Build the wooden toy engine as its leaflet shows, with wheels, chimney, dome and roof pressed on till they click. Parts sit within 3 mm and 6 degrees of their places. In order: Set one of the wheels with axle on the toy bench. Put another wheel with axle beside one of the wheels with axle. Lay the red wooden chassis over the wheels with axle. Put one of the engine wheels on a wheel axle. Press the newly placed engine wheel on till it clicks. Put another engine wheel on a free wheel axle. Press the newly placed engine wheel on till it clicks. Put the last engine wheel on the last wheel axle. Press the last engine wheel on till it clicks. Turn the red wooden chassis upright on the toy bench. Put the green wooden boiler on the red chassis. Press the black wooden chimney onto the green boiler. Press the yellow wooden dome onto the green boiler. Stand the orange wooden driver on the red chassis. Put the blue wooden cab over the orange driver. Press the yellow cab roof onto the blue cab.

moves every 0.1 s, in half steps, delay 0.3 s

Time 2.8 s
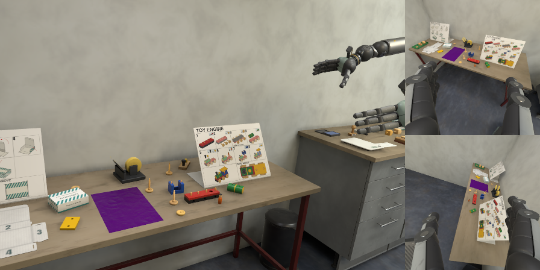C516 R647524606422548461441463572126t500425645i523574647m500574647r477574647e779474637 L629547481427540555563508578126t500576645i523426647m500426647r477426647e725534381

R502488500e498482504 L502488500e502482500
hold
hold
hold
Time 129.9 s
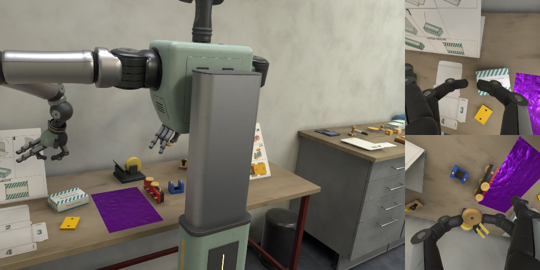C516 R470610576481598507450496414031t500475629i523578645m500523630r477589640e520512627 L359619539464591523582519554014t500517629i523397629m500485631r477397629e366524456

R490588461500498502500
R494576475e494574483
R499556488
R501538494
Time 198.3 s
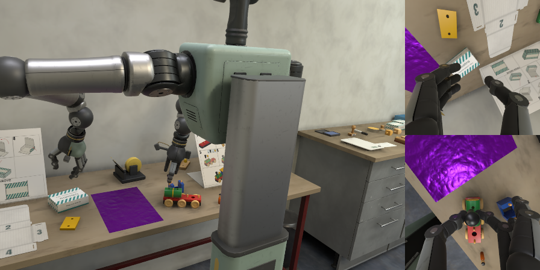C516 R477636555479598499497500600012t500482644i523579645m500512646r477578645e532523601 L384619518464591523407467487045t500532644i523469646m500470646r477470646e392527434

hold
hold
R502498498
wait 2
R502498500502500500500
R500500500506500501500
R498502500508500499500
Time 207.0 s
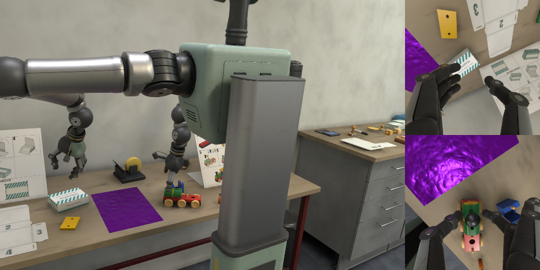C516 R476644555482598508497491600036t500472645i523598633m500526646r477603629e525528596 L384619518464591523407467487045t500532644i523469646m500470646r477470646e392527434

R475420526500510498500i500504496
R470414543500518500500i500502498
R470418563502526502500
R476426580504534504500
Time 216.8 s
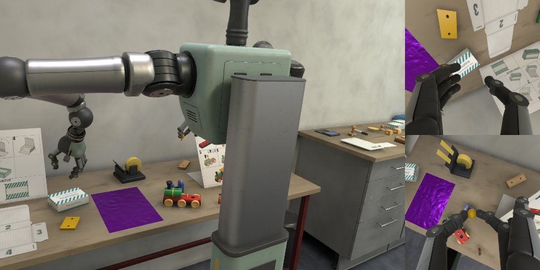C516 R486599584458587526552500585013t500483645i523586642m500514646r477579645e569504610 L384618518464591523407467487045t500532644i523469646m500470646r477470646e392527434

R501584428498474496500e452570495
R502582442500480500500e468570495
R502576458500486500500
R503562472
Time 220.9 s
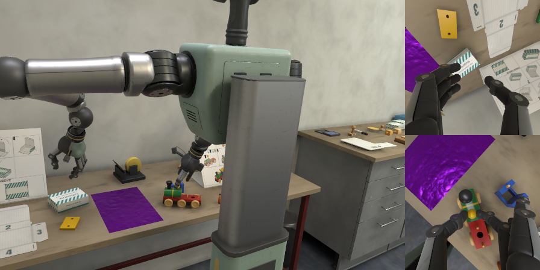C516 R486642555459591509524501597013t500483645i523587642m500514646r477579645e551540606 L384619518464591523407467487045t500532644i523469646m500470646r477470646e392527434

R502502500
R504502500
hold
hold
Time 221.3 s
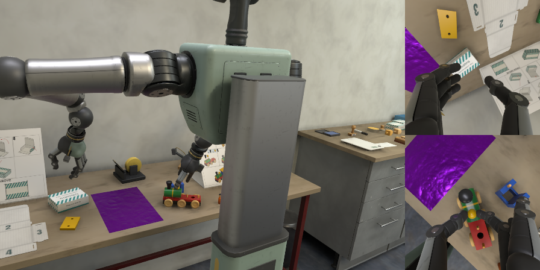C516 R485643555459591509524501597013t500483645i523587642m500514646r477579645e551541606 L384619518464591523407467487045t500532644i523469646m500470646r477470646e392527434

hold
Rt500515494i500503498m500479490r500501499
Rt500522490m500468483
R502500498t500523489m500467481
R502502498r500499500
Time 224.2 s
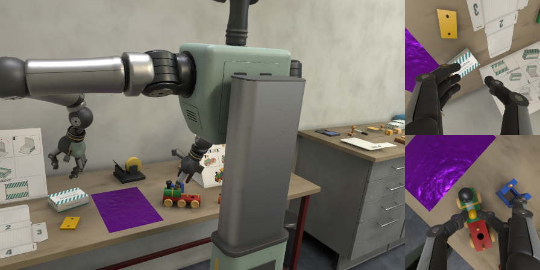C516 R485644555458590510524501597011t500485644i523584643m500514646r477578645e551542606 L384618518464591523407467487045t500532644i523469646m500470646r477470646e392527434

hold
Rt500500499i500499500m500501500
Rt500498500i500503498m500502500r500504498
Rt500494500i500505497m500506500r500508496
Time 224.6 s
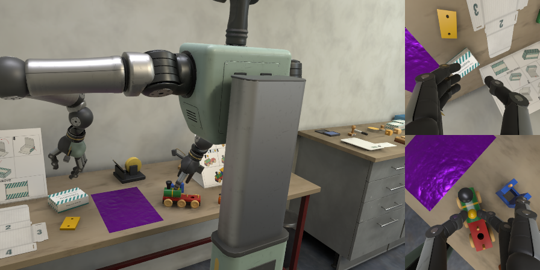C516 R485644555458590510524501597015t500483644i523585643m500515646r477578645e551542606 L384618518464591523407467487045t500532644i523469646m500470646r477470646e392527434

Rt500491501i500511492m500508500r500513493
Rt500493501i500511492m500506500r500513492
Rt500497500i500510492m500503500r500512492
Rt500499500i500508493r500510493
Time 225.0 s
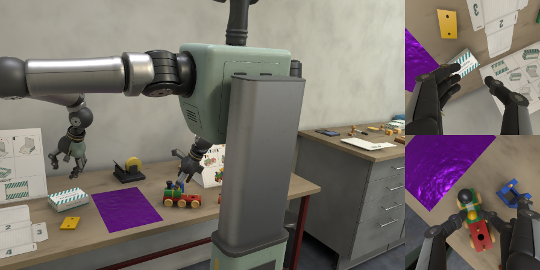C516 R485644555458590509524501597022t500480644i523588641m500519647r477583642e551542606 L384619518464591523407467487045t500532644i523469646m500470646r477470646e392527434

Ri500506495r500507495
Rr500505496
Rr500503497
hold
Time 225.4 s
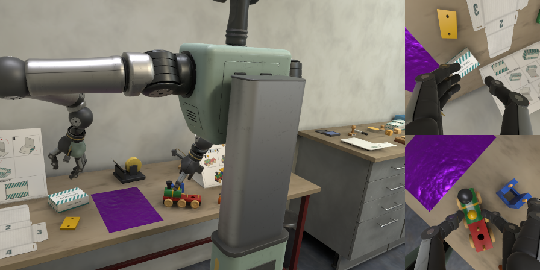C516 R485644555458590509524501597031t500475645i523599632m500524647r477598633e551542606 L384618518464591523407467487045t500532644i523469646m500470646r477470646e392527434

Rr500502499
hold
Lt500503502i500494502m500496501r500494502
Lt500515504i500476503m500484503r500474503
Lt500528504i500455498m500469503r500455498
Lt500538499i500445487m500464499r500445487
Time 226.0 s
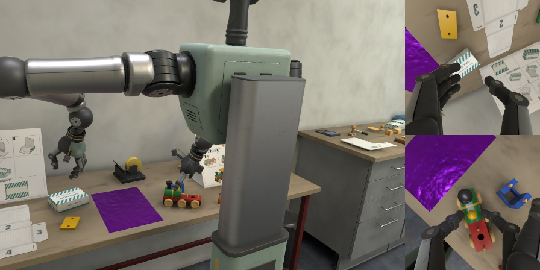C516 R485644555458590509524501597031t500475645i523602629m500524647r477603629e551542606 L384619518464591523407467487045t500533644i523469647m500469646r477469646e392527434

Lt500529498i500458485m500472497r500454481
Lt500517497i500477488r500477488
Lt500509497i500487491r500488491
Li500495496r500494495
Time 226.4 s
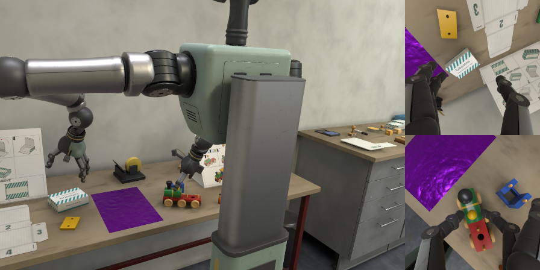C516 R485644555458590509524501597031t500475645i523602629m500524647r477603629e551542606 L384619518464591523407467487109t500562648i523418643m500436649r477418643e392527434

Lt500503499i500493494m500501500r500495496
R504496500 L510496501t500498499m500504499
R504490500500500498500 L522490504t500493500m500507500
R506478501 L547486513500498498500t500490499m500509499
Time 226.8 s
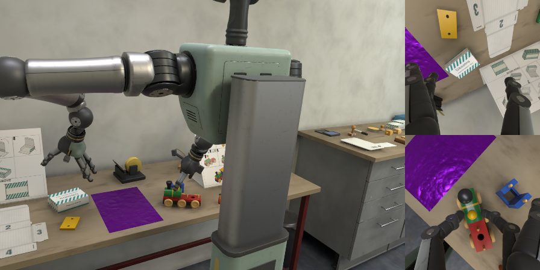C516 R485644555458590509524501597031t500475645i523602629m500524647r477603629e551542606 L384619518464591523407467487126t500574645i523402633m500426647r477399631e392527434

R506462503 L572486521501494494500t500490500m500510500
R515458512498502500500 L582490524501490492500t500491500m500510500
R526462519498506500500 L580494524501486490500t500493500m500510500
R530462521498508498500 L578496524499486486500t500494500m500511500e484508581
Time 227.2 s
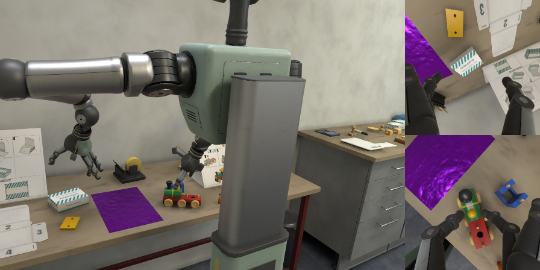C516 R486641555459591510524501597031t500475645i523602629m500524647r477603629e551540606 L391617520465591523406468486113t500566645i523398630m500436647r477397629e391528437

R543462530498516498500 L586498525500482482500t500494500m500511500e485482595
R562464546496528498500 L594500527500478480500t500493499m500511500e491472612
R578468560494538495500 L607504531498474478500t500492499m500511500e497472626
R590474567492548495500 L615506534496470476500t500492500m500512500e507464631
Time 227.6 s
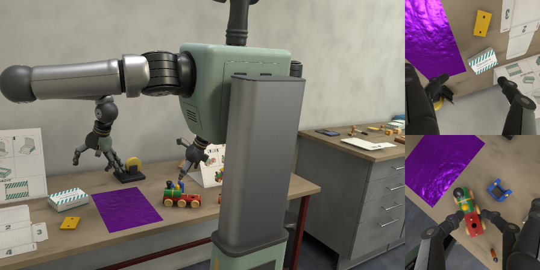C516 R491632559460591510529502596031t500475645i523602629m500524647r477603629e556533609 L409616526472594520406477476092t500558646i523398629m500448647r477397629e387533453

R597478572492556495500 L621508534495468473500t500492500m500512500e519452635
R597482572494556495500e552480499 L619510534495468473500t500491500m500512500e532448626
R597484574496558498500e616494485 L619512534495468473500t500491500m500511500e538466618
R597484574498558502500e637506473 L613514531492470475500t500491500m500505500e539500596
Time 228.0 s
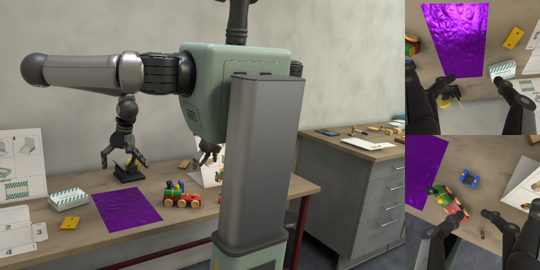C516 R508626573467593517558505582031t500475645i523602629m500524647r477603629e573525612 L432617532485598514410492457070t500550645i523398629m500462647r477397629e386526480

R599484574500560500500 L619512534492468475500t500491500m500504500e542524585
R597490572502558500500 L619516534490468475500t500490500e543534575
R595490574502558502500e603504452 L615518534488468475500t500489500e550538565
R597490574504560504500e600514442 L615522534488468477500t500497499m500505499e552544561
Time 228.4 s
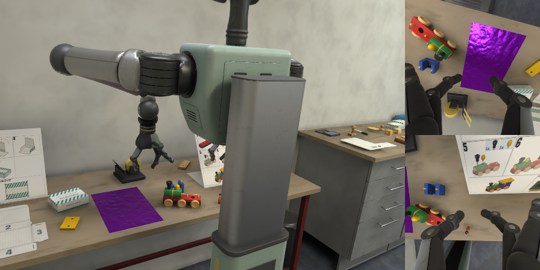C516 R530622590478594527587507548031t500475645i523602629m500524647r477603629e599522608 L458620540500600507423505437050t500540645i523398629m500473647r477397629e395519506

R597490574506558505500 L617524534486468477500t500490497i500502502m500518494r500502502e555558556
R595492572508554505500 L613524531486470479500t500497500i500500499m500499500r500500499e554566546
R591492571508548505500 L611528531484470478500t500498500m500498501e554564540
R580492560506534503500 L607530531484470480500t500499501i500498498m500491503
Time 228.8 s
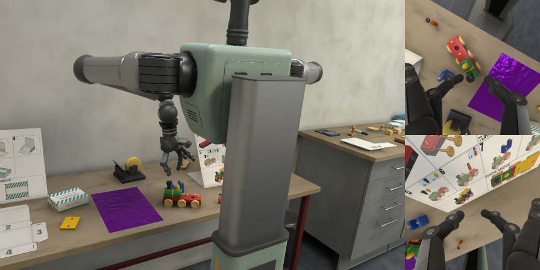C516 R551621607490593535599509505031t500475645i523602629m500524647r477603629e622522597 L484625548516599500442510419037t500532645i523398629m500477646r477397629e406528523

R564494549506522501500 L605534531484472482500i500498498r500498498
R543496532504510500500 L598536526485476484500m500497500r500498498
R524496517502504500500 L588538523489480487500
R510496505 L569538517493488491500
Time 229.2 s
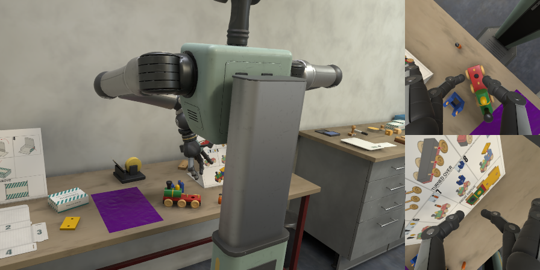C516 R571619623499591541596513474031t500475645i523602629m500524647r477603629e638523585 L509632556532595493463505407033t500528645i523401632m500477647r477401632e419541533

L549534513496494496500i500497498r500498498e545524515
L531530507r500495496
L520524504i500496496
L510516501r500494494
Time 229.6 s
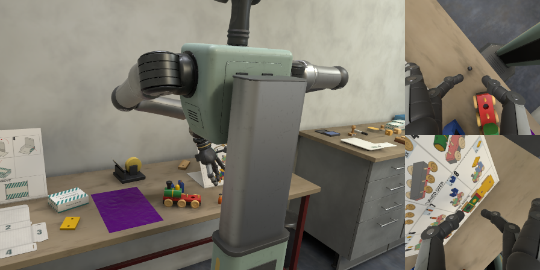C516 R576619627500591542595514471031t500475645i523602629m500524647r477603629e642524580 L528640561540591489475499403034t500527645i523402633m500475646r477402633e433553538

L504510498i500498498r500497497
Lr500497497
hold
hold
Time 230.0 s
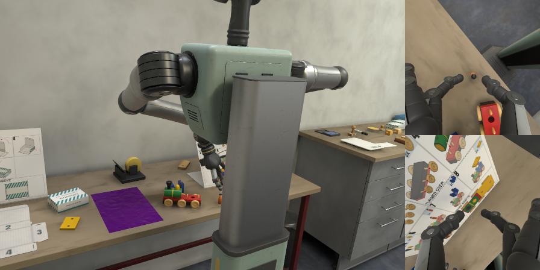C516 R576619627500591542595513471031t500475645i523602629m500524647r477603629e642524580 L532645562540591489476499403034t500527645i523398629m500475646r477399631e439556539

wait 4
R496498496 L496500496
R494498495 L494500495
hold
hold
hold
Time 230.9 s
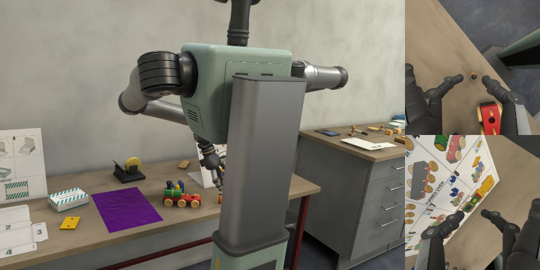C516 R576619626500591542595513471031t500475645i523602629m500524647r477603629e642524580 L532645562540591490476500403034t500527645i523397629m500475646r477400631e439556539

L500502496
L498510496
L498520496
L498530496500500498500t500498500m500501500r500498498
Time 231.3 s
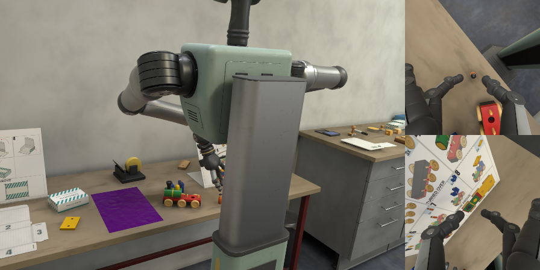C516 R575619626500591542595513471031t500475645i523602629m500524647r477603629e642524580 L531646562541591490476500403034t500527645i523397629m500475646r477400631e438556539

L499538494i500501501m500503499
L499540494t500495499i500504504m500508498r500501500
L500534496t500499500i500499500m500499500r500497498
L500526498t500497499i500501500m500503500r500497497
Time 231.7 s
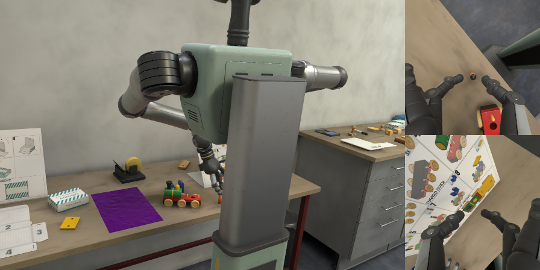C516 R575619626500591542595513471031t500475645i523602629m500524647r477603629e642524580 L531651562541591489476500403033t500526645i523397629m500475646r477400631e439559538

L498514498t500501500i500499499m500498501
L498508496i500497498m500499501r500496496e504498502
Li500497497r500496496
Lr500496496
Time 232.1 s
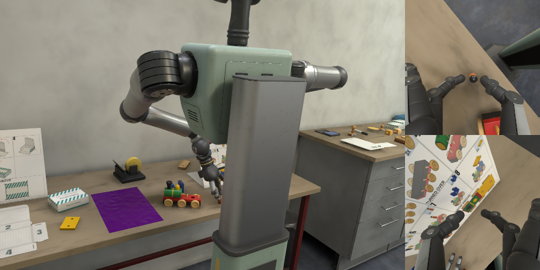C516 R575619626500591542595513471031t500475645i523602629m500524647r477603629e642524580 L531658561541590489476500403027t500524644i523400632m500479646r477401633e441563537

hold
L500498498t500498500m500503500
Lt500496501m500505500
Lm500505500
Lt500496500m500505500
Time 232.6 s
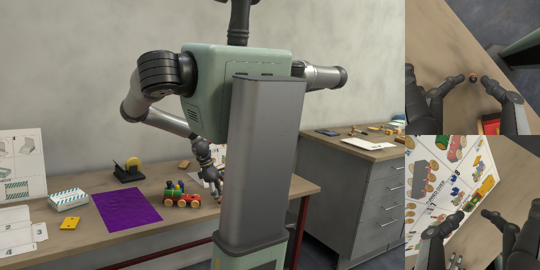C516 R575619626500591542595513471031t500475645i523602629m500524647r477603629e642524580 L531659561541591490476500403029t500525644i523398629m500478647r477402633e441563537

Lt500495500m500505500
Lt500495500m500505500
Lt500495500m500505500
Lt500495500m500505500
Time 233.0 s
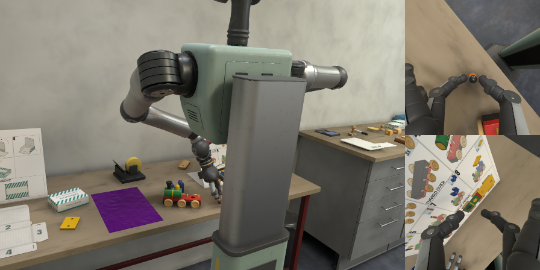C516 R575619626500591542595513471031t500475645i523602629m500524647r477603629e642524580 L531659561541591490476500403019t500521645i523398629m500483647r477402633e441563537

Lt500498499m500503498
Lt500496498i500503503m500508496r500497498
Lt500493497i500506505m500512495r500501501
Li500506505r500505504
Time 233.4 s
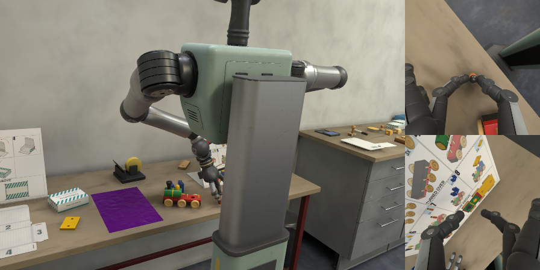C516 R575619626500591542595513471031t500475645i523602629m500524647r477603629e642524580 L531659561541590490476500403012t500517645i523398629m500487647r477402633e441563537

Li500506505r500507506
Lt500493497i500506505r500507505
Li500507505
Li500507505r500502501
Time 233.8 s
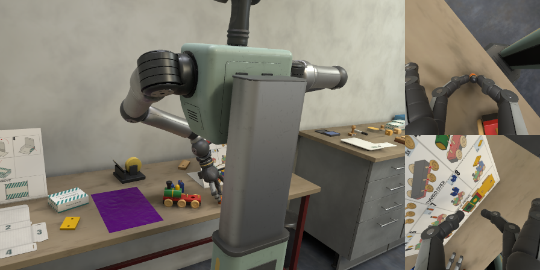C516 R575619626500591542595513471031t500475645i523602629m500524647r477603629e642524580 L531659561541590490476500403011t500516645i523403634m500488646r477404635e441563537

hold
L500496498i500505503r500498499
L500490498
L496478498502498500500
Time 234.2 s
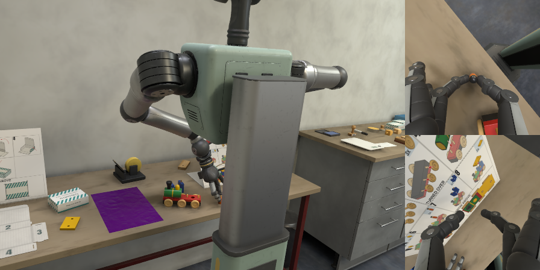C516 R575619626500591542595513471031t500475645i523602629m500524647r477603629e642524580 L531659561541590490476500403010t500516644i523410639m500488646r477414642e441563537

L488464495500496500500i500502501
L473454491500492500500
L455446487500488500500i500502501
L436450482500482500500
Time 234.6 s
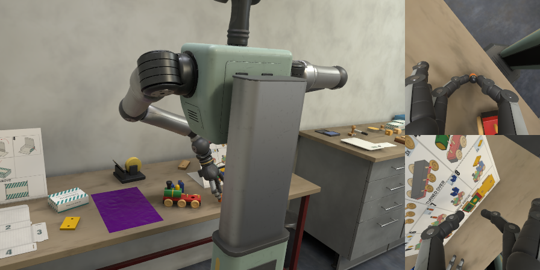C516 R575619626500591542595513471031t500475645i523602629m500524647r477603629e642524580 L531656561541591490477500403010t500516644i523415642m500488646r477412641e440562537

L418462478500476500500i500502501e416476455
L414480475500478500500
L422494478500482500500
L439504482498486498500i500502501
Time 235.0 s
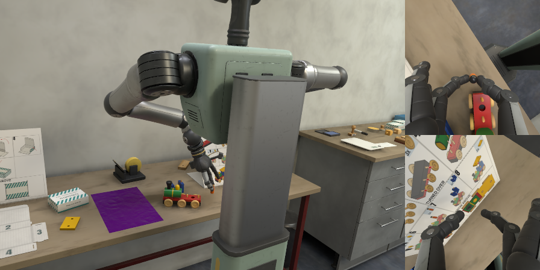C516 R575619626500591542595514471031t500475645i523602629m500524647r477603629e642524580 L519645559542591495488500401010t500516644i523417643m500488646r477412641e428558532

L459510488498490498500
R500498498 L475510493500494500500
L486508495
L492504495
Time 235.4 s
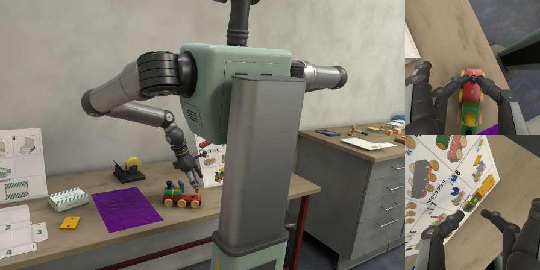C516 R575619626500591542595513471031t500475645i523602629m500524647r477603629e642524580 L504645555543590500501500400010t500516644i523418644m500488646r477412641e412555520

L496502498
hold
hold
hold
